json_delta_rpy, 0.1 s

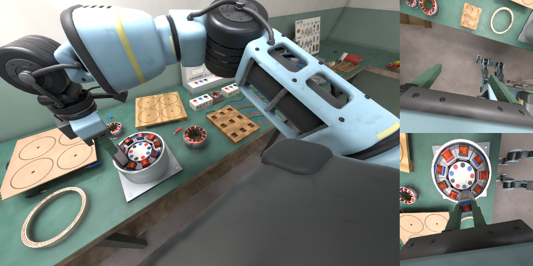R 510 26 172, -1 1 -100, -99 -14 0, 24. L 279 432 434, 0 0 -100, 0 -100 0, 110. Base. Head -36 48. Camera 193 -46 464, 54 -39 -74, -59 -81 0

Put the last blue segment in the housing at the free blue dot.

{"right": {"position": {"x": 0.3, "y": 0.1, "z": -2.2}, "grip": 0.00}}
